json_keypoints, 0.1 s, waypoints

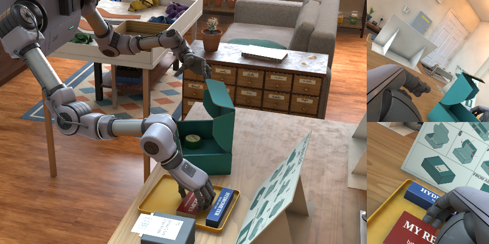R 672 -391 861, 1 18 -98, 100 -10 0, 56, tips 15 11 124, 24 81 125, 5 81 125, -14 82 122, -35 80 110. L 497 209 986, -2 -97 -26, -99 5 -12, 96, tips 15 12 123, 25 -101 126, 5 -107 125, -16 -106 122, -39 -100 104. Base. Camera 969 -1666 1781, -23 86 -46, 96 27 2
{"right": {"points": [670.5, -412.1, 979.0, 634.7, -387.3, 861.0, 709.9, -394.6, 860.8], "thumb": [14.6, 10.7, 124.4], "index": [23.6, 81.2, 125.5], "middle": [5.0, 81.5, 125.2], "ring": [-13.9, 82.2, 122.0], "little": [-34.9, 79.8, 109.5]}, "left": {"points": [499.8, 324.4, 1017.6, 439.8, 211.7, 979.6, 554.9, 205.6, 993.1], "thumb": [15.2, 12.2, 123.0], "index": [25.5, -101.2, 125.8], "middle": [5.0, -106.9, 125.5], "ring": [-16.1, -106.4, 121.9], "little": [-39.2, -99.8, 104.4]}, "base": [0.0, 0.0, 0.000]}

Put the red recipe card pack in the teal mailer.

{"right": {"points": [670.5, -412.0, 979.5, 641.5, -388.2, 861.5, 702.4, -393.5, 861.3], "thumb": [15.1, 11.4, 124.3], "index": [23.7, 81.0, 125.5], "middle": [5.0, 78.6, 125.1], "ring": [-13.6, 78.1, 122.0], "little": [-34.3, 78.0, 109.6]}, "left": {"points": [497.9, 325.4, 1016.4, 438.6, 212.0, 979.2, 553.9, 207.1, 991.4], "thumb": [15.5, 12.6, 123.2], "index": [26.2, -104.6, 124.9], "middle": [5.0, -107.4, 125.7], "ring": [-16.3, -107.2, 122.0], "little": [-40.2, -102.3, 102.7]}, "base": [-0.4, 0.1, 0.000]}
